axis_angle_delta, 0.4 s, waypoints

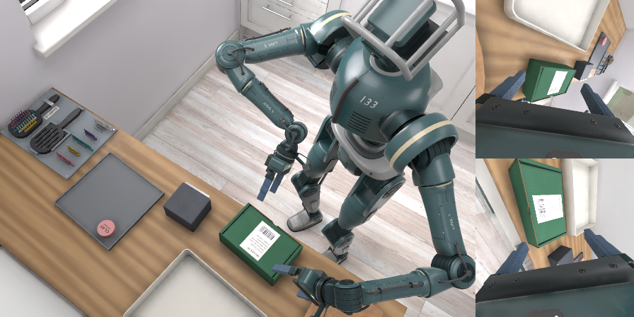R 391 47 184, 61 37 -70, 60 35 72, 110. L 467 316 184, 35 -58 -74, 37 -63 68, 110. Base. Camera 737 543 1380, -23 -46 -86, -90 44 0

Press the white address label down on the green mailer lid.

done
